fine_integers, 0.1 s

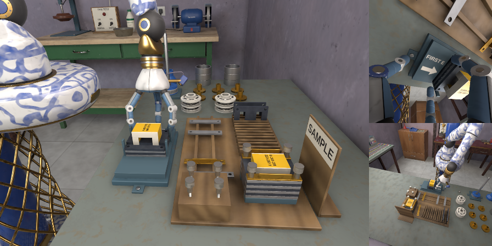R 398 -2 46, -1 -25 -97, 0 -97 25, 95, tips 0 -56 147, 48 28 147, -48 28 147. Base. Camera 541 -579 355, -9 88 -47, 100 8 -3
39798,-155,4619,28845,-80,-102,9538,0,-5589,14691,4808,2759,14709,-4838,2769,14686,0,0,0

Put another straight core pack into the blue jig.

39836,146,4638,28848,-81,-106,9580,0,-5629,14685,4837,2790,14708,-4861,2765,14682,-6,-12,1
